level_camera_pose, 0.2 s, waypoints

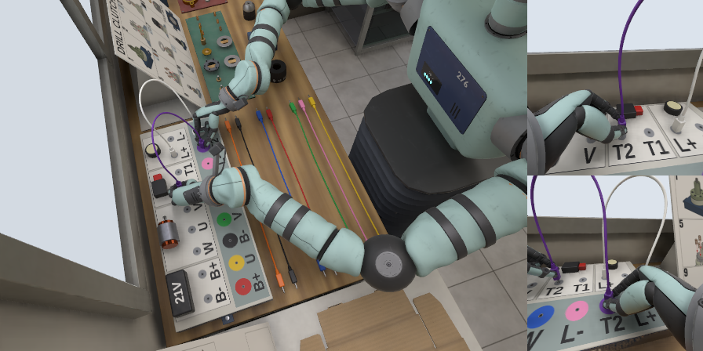R -174 700 451, -19 72 -66, -97 -3 24, 0, tips 14 32 105, 13 50 107, 6 38 52. L -214 684 320, -39 72 58, 84 2 54, 0, tips 13 -31 104, 17 -48 106, 6 -38 53. Base. Camera 746, -3 89 45, 100 3 0
R457675363481572434403497524000t500500500i500500500m500500500 L447671330461572558584502554000t500500500i500500500m500500500 B500500500

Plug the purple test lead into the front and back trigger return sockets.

Rt504537478i509460474m499500500 L447673330461572557584502554000t504467480i504535476m499500500
